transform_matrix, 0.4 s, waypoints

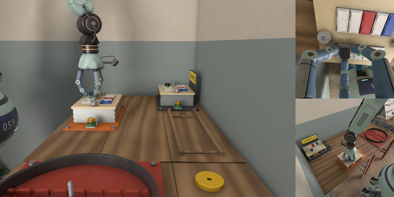R 321 146 84, 0 0 -100, -50 -87 0, 31, tips 0 -23 146, 21 11 146, -20 11 146. Base. Camera 464 -718 271, 8 97 -24, 100 -8 0
matrix: 0.868 -0.497 -0.004 0.321 -0.497 -0.868 0.003 0.146 -0.005 0.000 -1.000 0.084; gripper: 0.031; thumb: 0.000 -0.023 0.146; index: 0.021 0.011 0.146; middle: -0.020 0.011 0.146
base: 0.000 0.000 0.000

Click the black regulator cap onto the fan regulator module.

matrix: 0.868 -0.497 -0.004 0.321 -0.497 -0.868 0.003 0.146 -0.005 0.000 -1.000 0.087; gripper: 0.039; thumb: 0.000 -0.028 0.146; index: 0.023 0.014 0.146; middle: -0.023 0.014 0.146
